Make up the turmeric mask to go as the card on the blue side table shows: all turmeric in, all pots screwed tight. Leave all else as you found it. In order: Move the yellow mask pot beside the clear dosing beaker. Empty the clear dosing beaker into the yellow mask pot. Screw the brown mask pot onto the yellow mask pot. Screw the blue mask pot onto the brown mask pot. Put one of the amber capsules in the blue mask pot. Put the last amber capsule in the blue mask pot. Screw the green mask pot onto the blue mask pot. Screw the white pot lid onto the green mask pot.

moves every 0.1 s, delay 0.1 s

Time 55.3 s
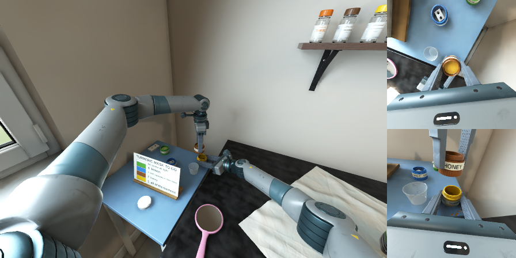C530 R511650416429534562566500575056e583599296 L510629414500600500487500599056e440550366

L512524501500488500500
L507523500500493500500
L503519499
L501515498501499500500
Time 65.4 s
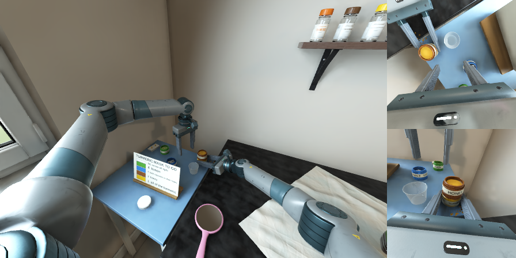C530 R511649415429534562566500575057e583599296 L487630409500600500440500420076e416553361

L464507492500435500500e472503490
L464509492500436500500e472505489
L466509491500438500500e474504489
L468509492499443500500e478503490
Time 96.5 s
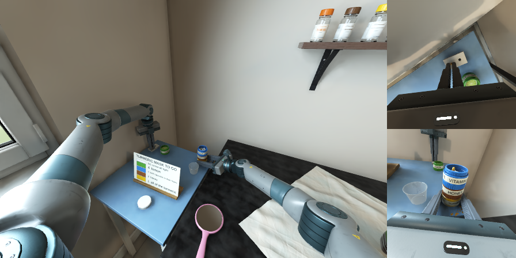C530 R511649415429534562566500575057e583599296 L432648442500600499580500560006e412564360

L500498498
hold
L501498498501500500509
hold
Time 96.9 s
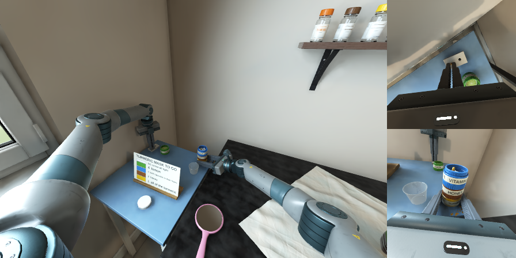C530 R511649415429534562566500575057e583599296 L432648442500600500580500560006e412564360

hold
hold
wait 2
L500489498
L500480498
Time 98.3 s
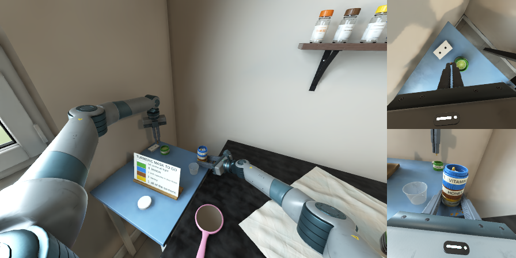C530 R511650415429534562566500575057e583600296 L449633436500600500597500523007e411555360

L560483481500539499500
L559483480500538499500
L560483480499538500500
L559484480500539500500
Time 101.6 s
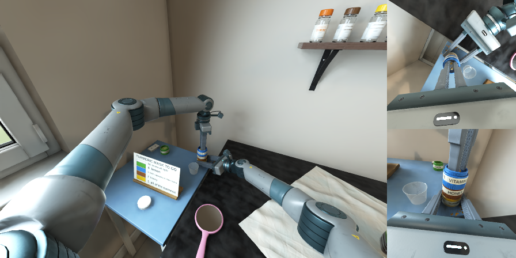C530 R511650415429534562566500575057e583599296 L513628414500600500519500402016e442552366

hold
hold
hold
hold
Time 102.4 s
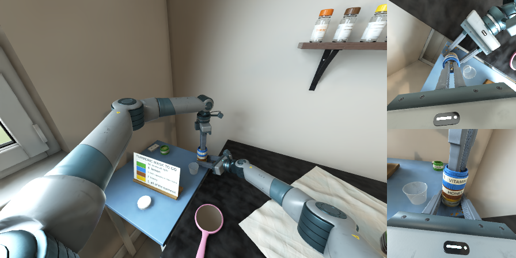C530 R511650415429534562566500575057e583599296 L513628414500600500519500402013e442552366

L500480499500499500500
L496473501501495500500
L489476504500489500500
L476487510500481500500
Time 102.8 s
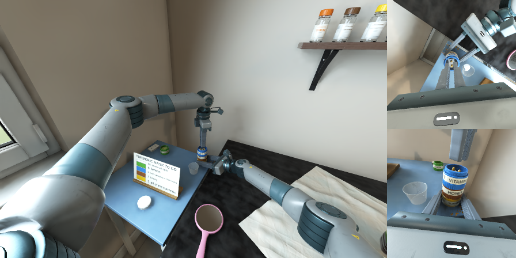C530 R511650415429534562566500575057e583599296 L512621415500600500524500403013e441549366

L462499516500471500500e481499498
L451508521500464501500
L445512523500461501500
L444515524500460500500
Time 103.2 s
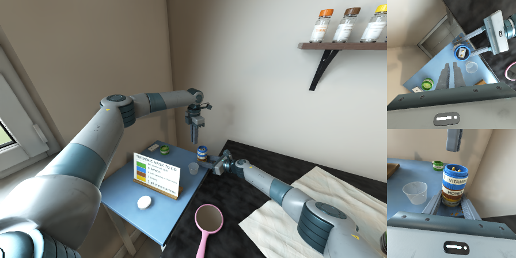C530 R511650415429534562566500575057e583599296 L496623422500600500560500420013e433550365

L444516524501460500500
L443516524501459500500e480511497
L443516524500460500500e485509497
L443516524500460500500e489510498
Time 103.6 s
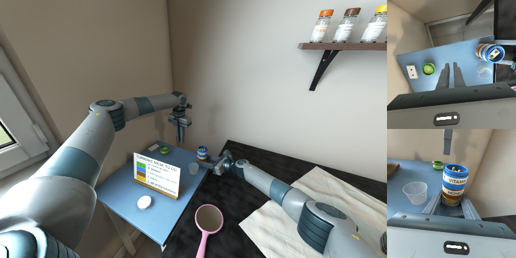C530 R511650415429534562566500575057e583599296 L476629431500600500591499459013e424554363

L443516524500460501500e494511498
L447514522501463501500
L455512519501468501500
L469508513501477500500
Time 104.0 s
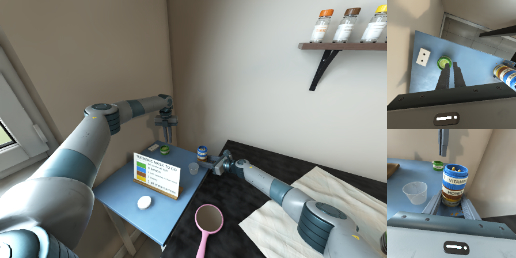C530 R511650415429534562566500575057e583599296 L457635439500600500600500504013e420557363

L484504506
hold
L499498499500499501500
hold
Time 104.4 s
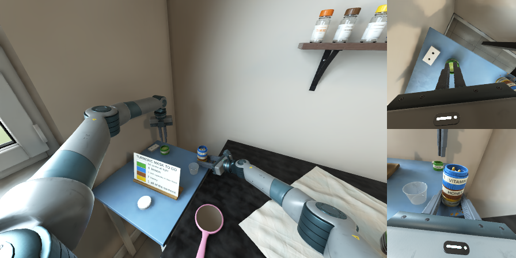C530 R511650415429534562566500575057e583599296 L453636442500600500599500515013e420558363

hold
hold
L501499498501500500540
L501499498501500500540
L500499498500500500540
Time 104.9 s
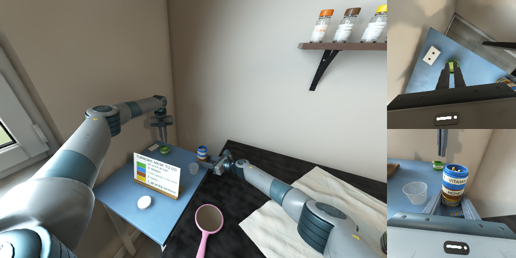C530 R511650415429534562566500575057e583599296 L453636442500600500599500516013e420558363

L500498498500500500540
L501498498500500500540
L501498498500500500540
L500498499500500500527
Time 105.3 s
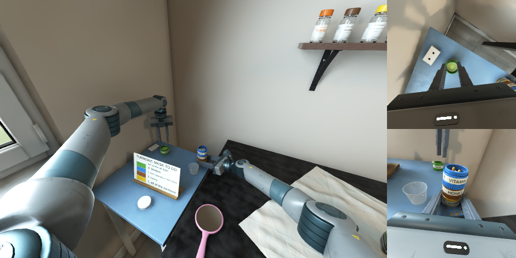C530 R511650415429534562566500575057e583599296 L453636441500600500599500516052e420558363

hold
hold
hold
L501501493
L503506484
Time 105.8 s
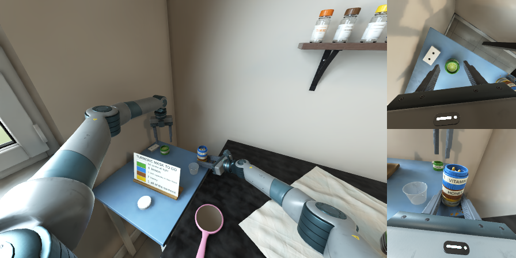C530 R511650415429534562566500575057e583599296 L453636442500600500599500516076e420558363

L503514481
L502522485
L501528491
L501529496e507515502
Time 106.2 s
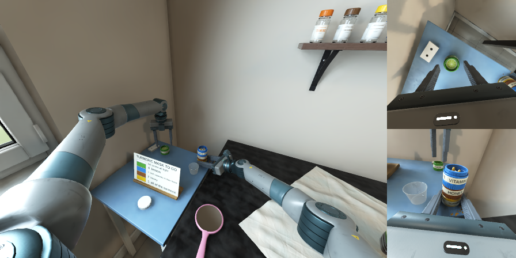C530 R511650415429534562566500575057e583599296 L454640437500600500599500516076e416559361

L500523498e508512502
L500512499e507505501
Le505504501
hold
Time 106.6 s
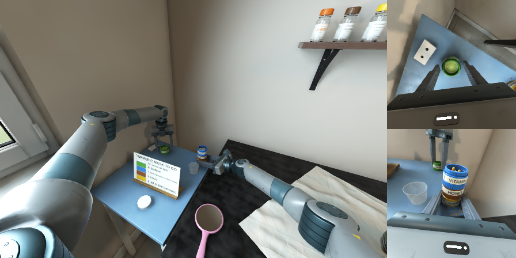C530 R511649415429534562566500575057e583599296 L454649436500600500599500516076e416562361

hold
hold
hold
L500498498500500500460
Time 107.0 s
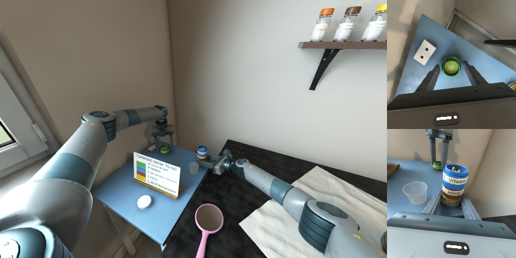C530 R511649415429534562566500575057e584599296 L454649436500600500599500516076e416562361

L500498498500500500460
L501498498500500500460
L501499499500500500490
L501499499500500500490
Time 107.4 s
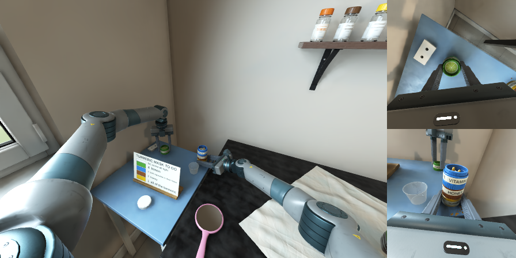C530 R511649415429534562566500575057e584599296 L454649436500600500599500516056e416562361

L500499499500500500490
L500496498
L500486498
L501473498
L505466497501496500500
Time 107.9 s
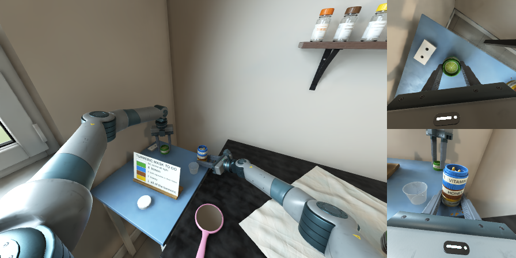C530 R511649415429534562566500575057e584599296 L454646436500600500599500516056e416561361

L510466494500491500500
L523468490500481500500e507484502
L536469484500472500500e511484504
L547469480500465500500e516482505
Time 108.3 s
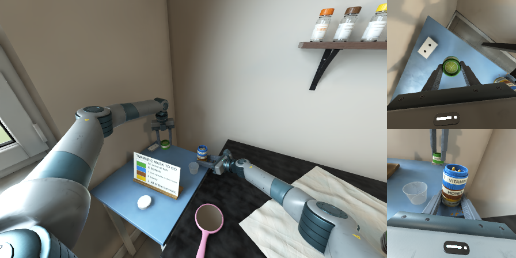C530 R511649415429534562566500575057e584599296 L457637435500600500597500526056e415557361

L551469477500462500500
L553469476499460500500
L554468476499460500500
L554469476500459500500
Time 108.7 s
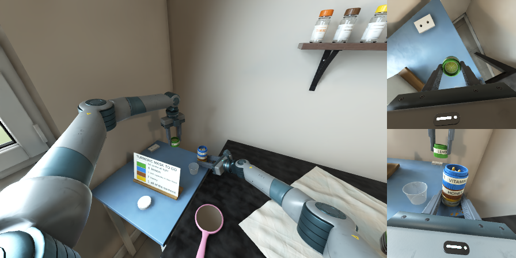C530 R511650415429534562566500575057e583599296 L474627428500600500576500565056e419551362

L554469477500459500500e530484505
L555471476500458500500e534483505
L554473477500458499500e534483504
L548481479500462500500e532489503
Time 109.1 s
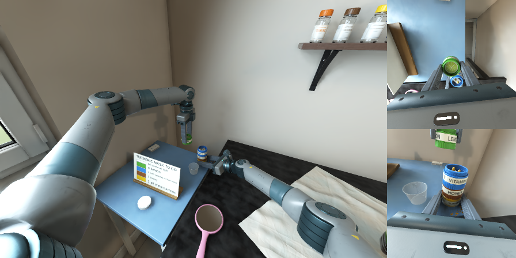C530 R511650415429534562566500575057e583599296 L494616420500600500534500594056e429545364

L538489483500469500500e527492502
L523496489500480500500
hold
L502498497
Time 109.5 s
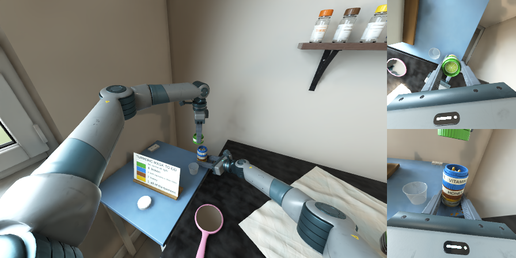C530 R511650415429534562566500575057e582599296 L508612414499600500494500600056e438541365

hold
hold
L507506500500494500500
L512513500500489500500
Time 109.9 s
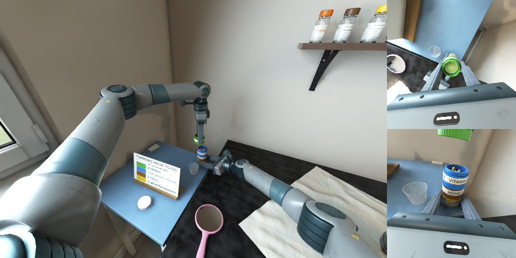C530 R511650415429534562566500575057e583599296 L508612413500600500492500600056e439541365

L514521500500487500500
L512524500501490500500
L507523500501494500500
L503518499
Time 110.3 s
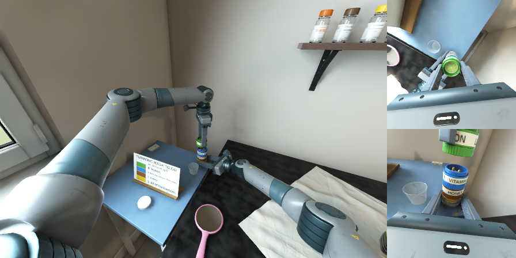C530 R511650415429534562566500575057e583599296 L513619414500600500478500598056e443545366

L501514498
L500511498
L500507498
hold
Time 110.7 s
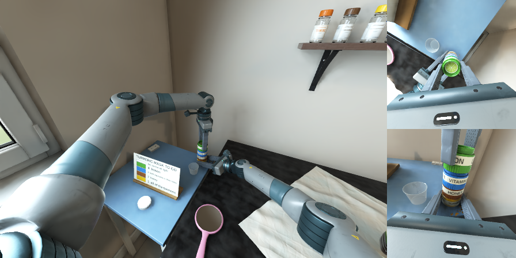C530 R511650415429534562566500575057e583599296 L513625414500600500477500597056e443548366

L500501499500500500500
hold
hold
hold
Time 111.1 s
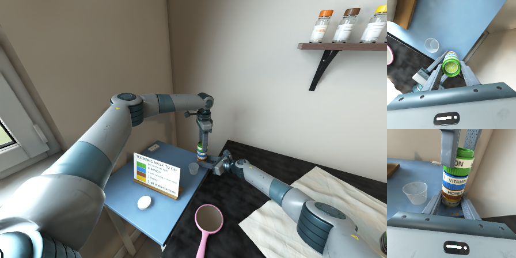C530 R511650416429534562566500575057e582599296 L513625414500600500477500597056e443548366

L500501499500522500500
L500501499500545500500e505503501
L500501499500561500500
L500501499500566500500
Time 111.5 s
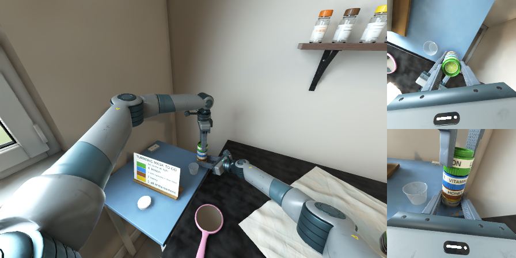C530 R511650416429534562566500575057e583599296 L513625414500600500500500600056e443548366

L500501499500567500500e504507501
L500501499500567500500
L500501499501566500500e503504501
L500501499501567500500
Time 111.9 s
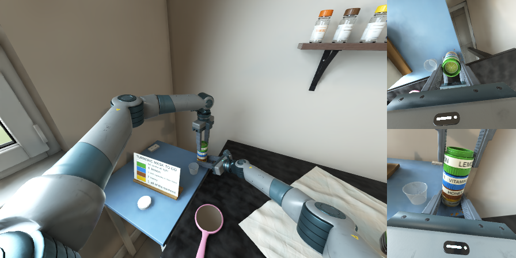C530 R511650416429534562566500575057e583599296 L513625414500600500579500562056e443550366

L500501499500567500500
L500501499500567500500e504506501
L501501499500567500500
L501501499500567500500e504502500
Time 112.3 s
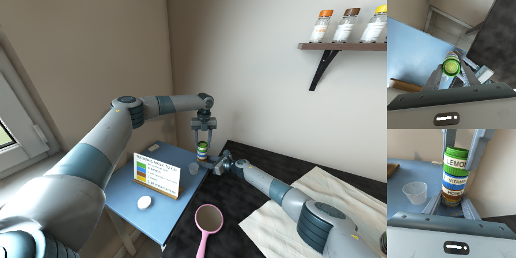C530 R511650416429534562566500575057e582599296 L513625414500600500599500485056e443551366

L501501499500567500500
L501501499500567499500
L501501499500567499500
L501501499500567499500e502503500
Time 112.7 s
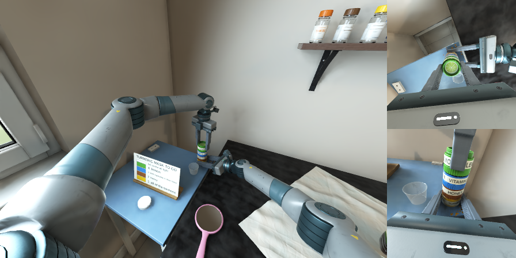C530 R511650416429534562566500575057e583599296 L513625414500600500557500418056e443552366

L501501499500567500500
L501501498500567500500
L501501498500566500500
L501501498500566499500e501504500
